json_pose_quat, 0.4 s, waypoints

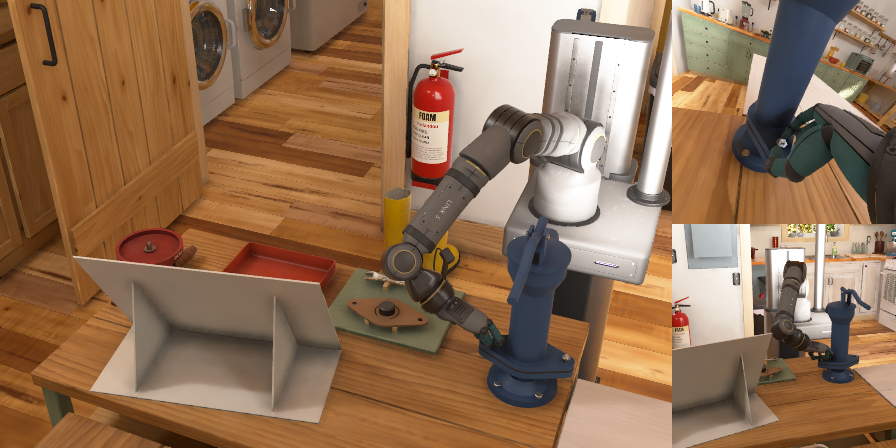R 509 -38 74, -34 35 -87, 49 86 15, 8, tips 18 24 89, 15 53 92, 5 37 53. Base. Camera 1649 198 1035, -77 -36 -53, -41 91 -2
{"arm": {"position": [0.509, -0.038, 0.074], "rotation": [0.214, -0.232, -0.940, -0.131], "gripper": 0.008, "thumb": [0.018, 0.024, 0.089], "index": [0.015, 0.053, 0.092], "middle": [0.005, 0.037, 0.053]}, "base": [0.000, 0.000, 0.000]}

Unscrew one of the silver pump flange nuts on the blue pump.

{"arm": {"position": [0.509, -0.040, 0.073], "rotation": [0.130, -0.658, -0.727, -0.150], "gripper": 0.014, "thumb": [0.016, 0.019, 0.090], "middle": [0.005, 0.036, 0.055]}, "base": [0.000, 0.000, -0.001]}
